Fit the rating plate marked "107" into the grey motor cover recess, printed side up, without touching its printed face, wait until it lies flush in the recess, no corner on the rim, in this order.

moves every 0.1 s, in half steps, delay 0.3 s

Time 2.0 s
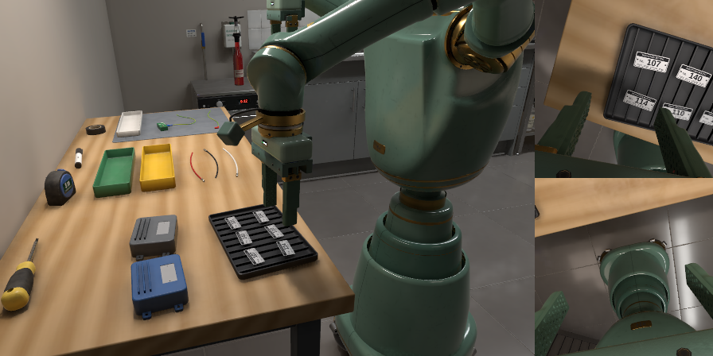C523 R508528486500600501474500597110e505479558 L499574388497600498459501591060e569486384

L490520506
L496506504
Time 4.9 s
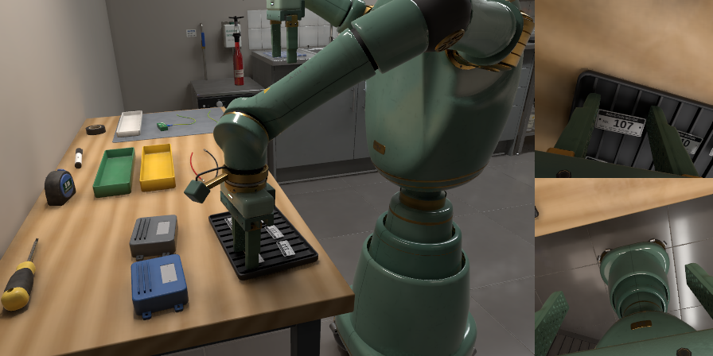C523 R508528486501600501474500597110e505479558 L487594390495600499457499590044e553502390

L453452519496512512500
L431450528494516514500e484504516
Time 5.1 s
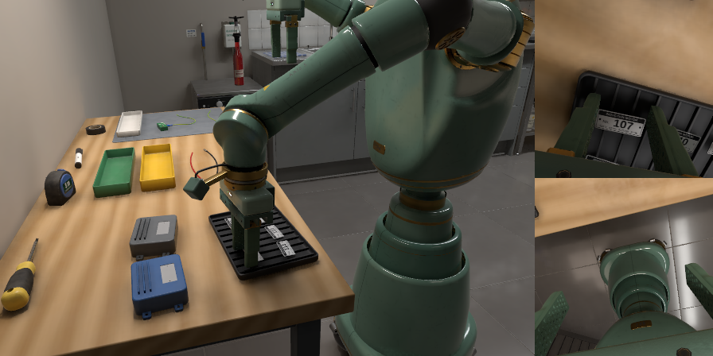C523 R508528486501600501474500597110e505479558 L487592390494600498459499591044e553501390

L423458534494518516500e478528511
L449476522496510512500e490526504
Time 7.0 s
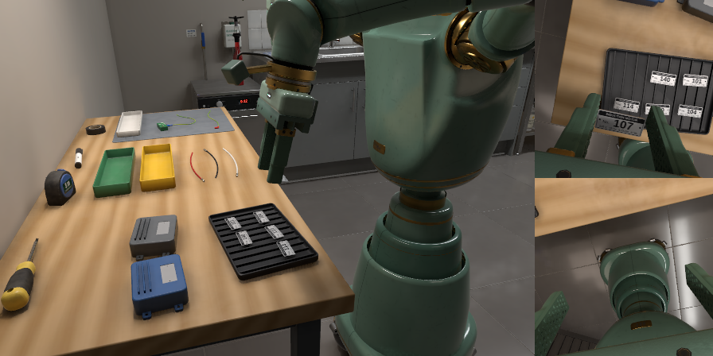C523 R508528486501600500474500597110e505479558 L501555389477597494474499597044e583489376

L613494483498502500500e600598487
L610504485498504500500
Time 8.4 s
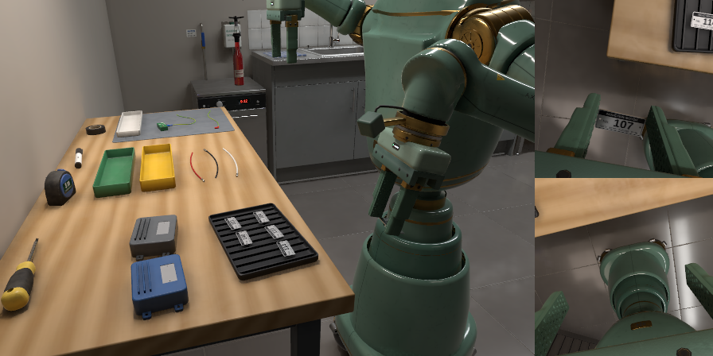C523 R508528486500600501474500597110e505479558 L537573378473596493480501598044e620545376

L385506529498502506500e383542534
L387502533498502506500e387532543
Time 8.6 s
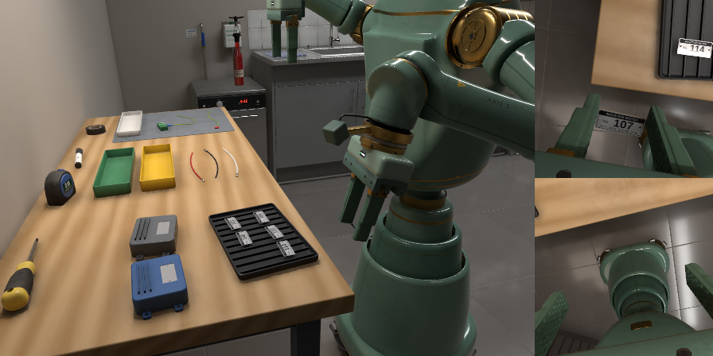C523 R508528486500600501474500597110e505479558 L527576379472596493481502598044e610546375

L389502535498504504500e390522549
L389500535498504504500e394512553
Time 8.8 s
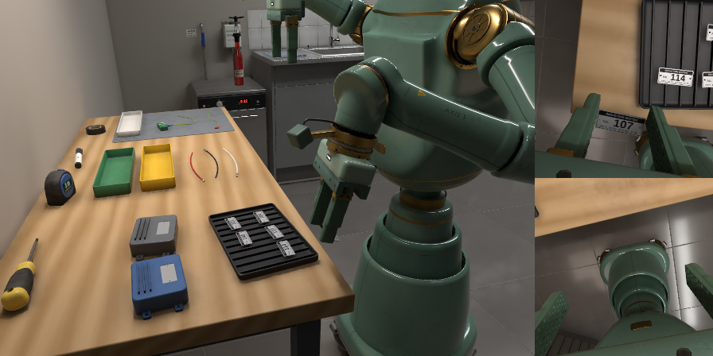C523 R508528486500600501474500597110e505479558 L515578382472596493482502598044e597551377

L391498537496502504500e398504555
L391496539496502504500
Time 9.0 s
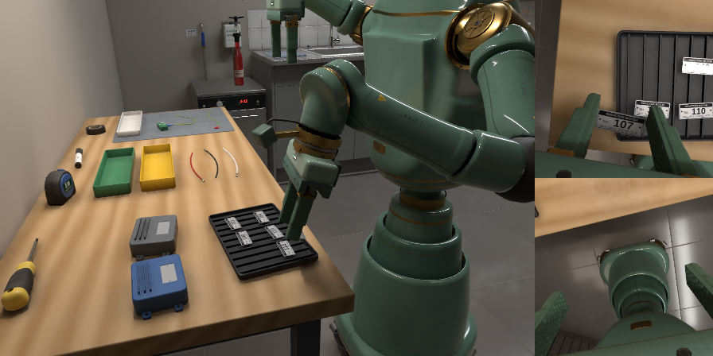C523 R508528486500600501474500597110e505479558 L503578385470595493482502598044e585554381

L391496541498502506500
L393496543498502506500
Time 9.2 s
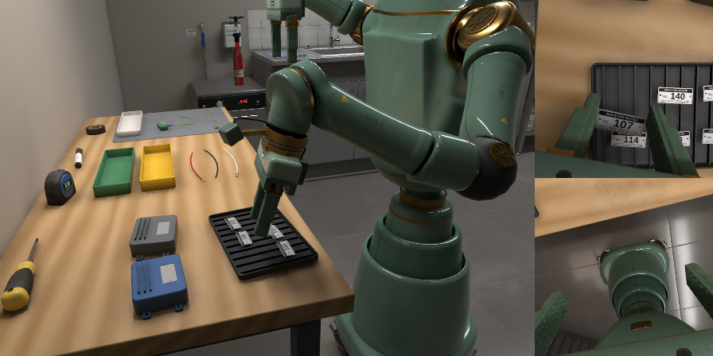C523 R508528486500600501474500597110e505479558 L491579388470595493484502599044e573555387

L397496545
L399496545
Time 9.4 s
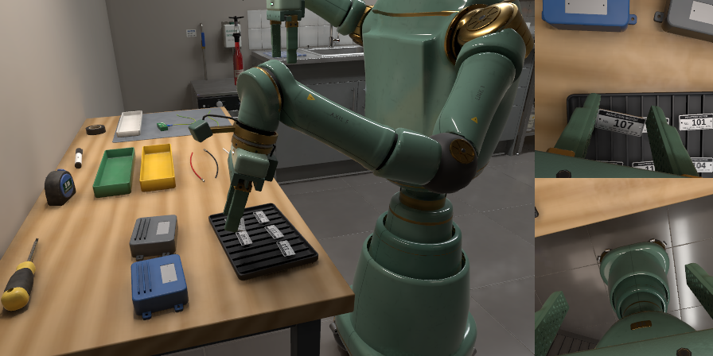C523 R508528486500600501474500597110e505479558 L479579393469595493485503599044e563554393

L413500539
L429504532
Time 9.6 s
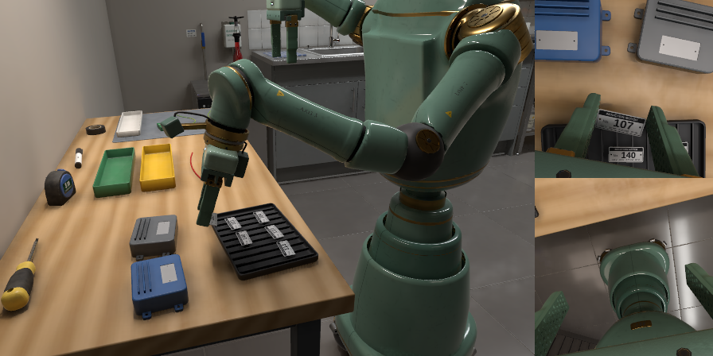C523 R508528486500600501474500597110e505479558 L468579397468594493486503599044e553552400

L451508521
L470508511
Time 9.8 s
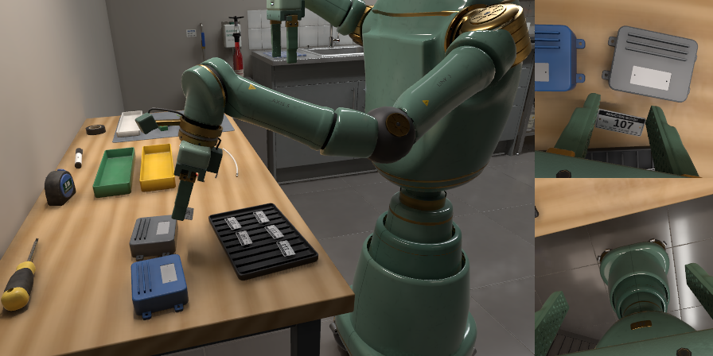C523 R508528486500600501474500597110e505479558 L457579402468594493486503599044e544546408

L486508504
L496502500
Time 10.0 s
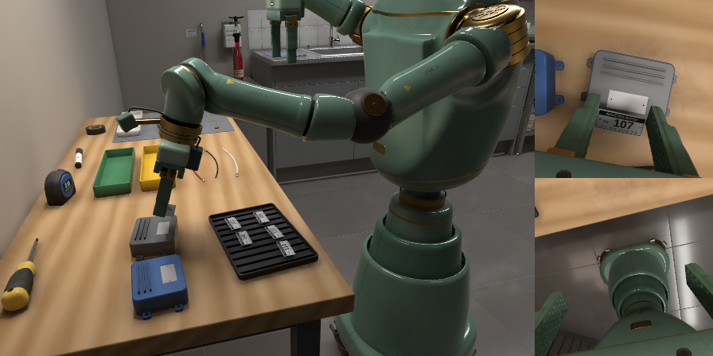C523 R508528486501600501474500597110e505479558 L449580406468594493486503599044e538540415

hold
hold
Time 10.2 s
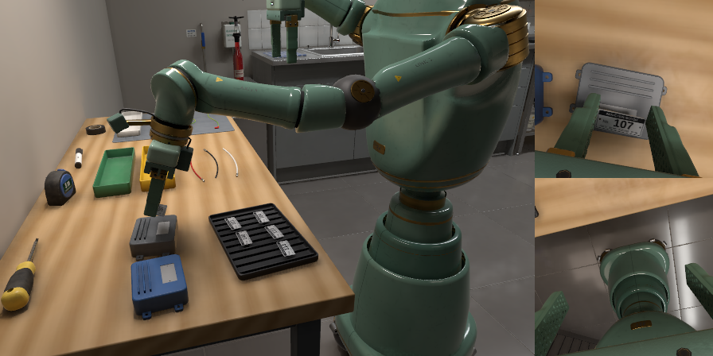C523 R508528486501600501474500597110e505479558 L445581408468594493486503599044e535536418

hold
hold
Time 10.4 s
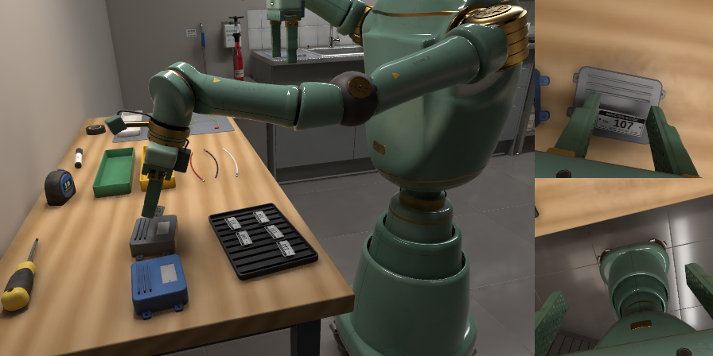C523 R508528486501600501474500597110e505479558 L445581408467594493486503599044e534536419

L506512496498498504496
L510524492498494508500
L510528492500494510500
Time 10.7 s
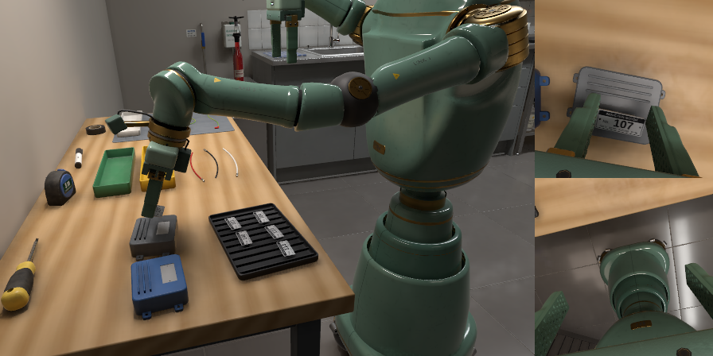C523 R508528486501600501474500597110e505479558 L445581408467594493486503599044e535536419

L506522496
L502514500500498504500
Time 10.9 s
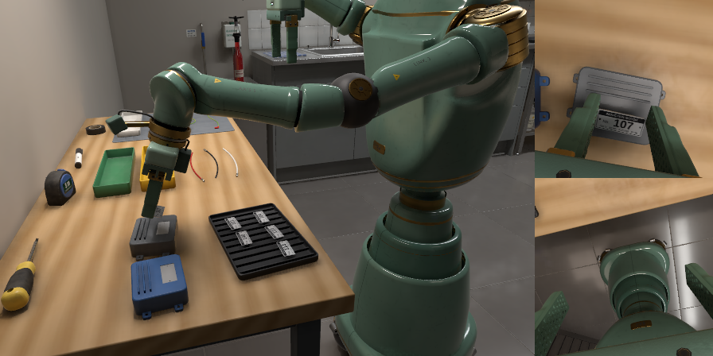C523 R508528486501600500474500597110e505479558 L445582407466594492485503599044e535538418

L502510500
L502506500500500500500
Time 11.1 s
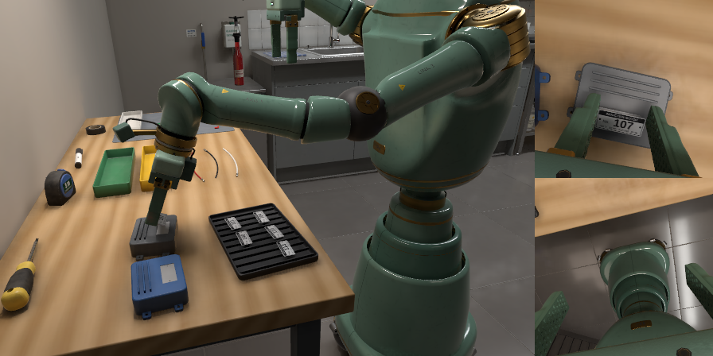C523 R508528486501600501474500597110e505479558 L446585406463592491483503598044e538542416

L502504500
hold
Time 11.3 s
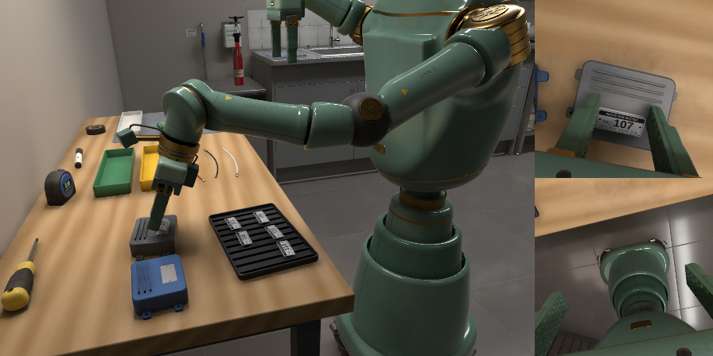C523 R508528486501600501474500597110e505479558 L446587406462592490482503598044e539544415

L500500502
L500500504502500500500
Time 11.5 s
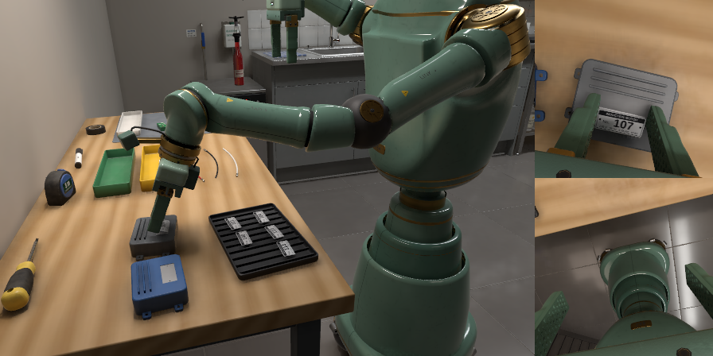C523 R508528486501600501474500597110e505479558 L447588406462592490482503598044e539545415

L502500502504500502500
hold
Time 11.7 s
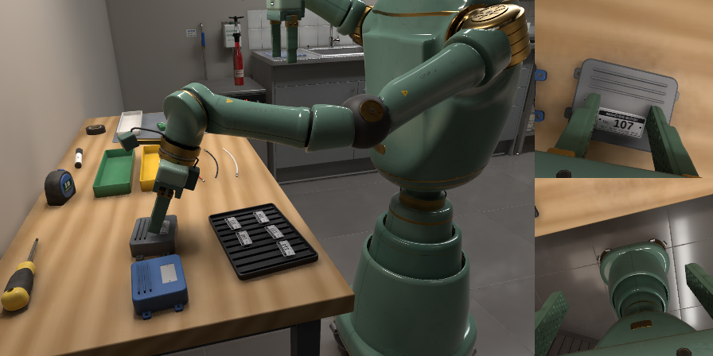C523 R508528486501600501474500597110e505479558 L447588406462592490482503598044e539545415

L504502500502500500500
L504502502
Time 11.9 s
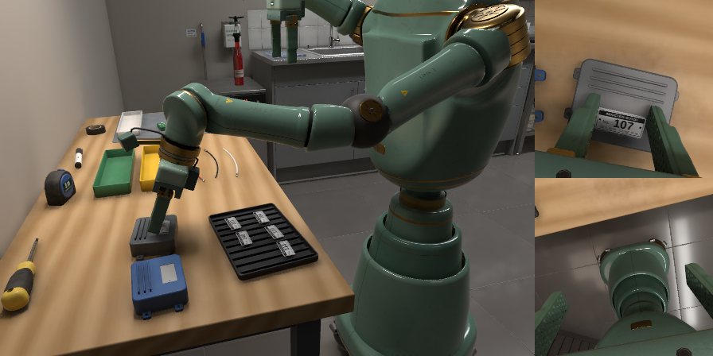C523 R508528486501600501474500597110e505479558 L446588406462592491482502598044e539544415

hold
L504500500
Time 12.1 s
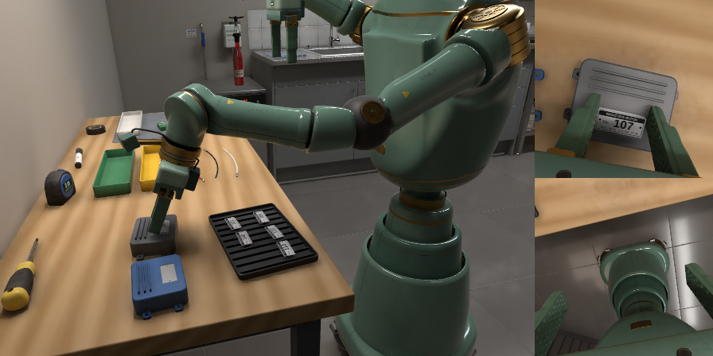C523 R508528486501600501474500597110e505479558 L447588406461592492482501598044e540545415

hold
hold
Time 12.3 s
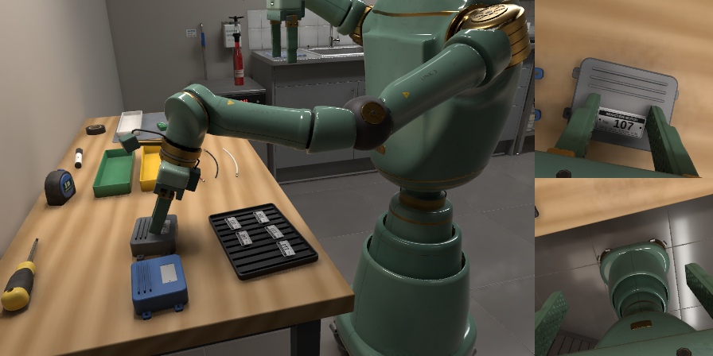C523 R508528486501600501474500597110e505479558 L447588406461592493482500598044e540545415

hold
L500500500500500500510
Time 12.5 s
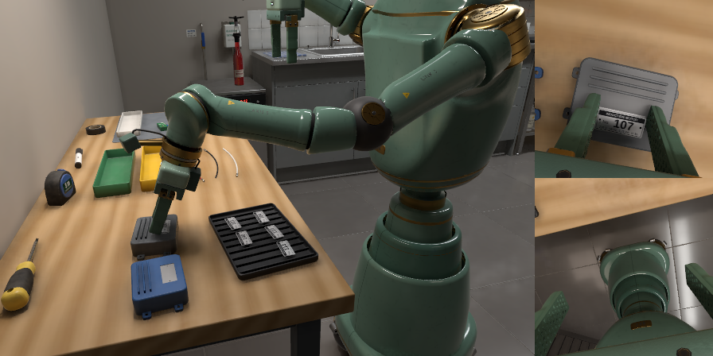C523 R508528486501600501474500597110e505479558 L447589407461592493482500598044e540546415

L500500500500500500508
hold
hold
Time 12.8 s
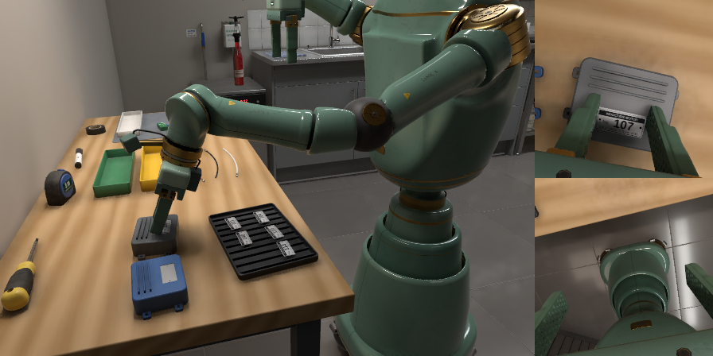C523 R508528486501600501474500597110e505479558 L447589407461592493482500598044e540546414

hold
hold
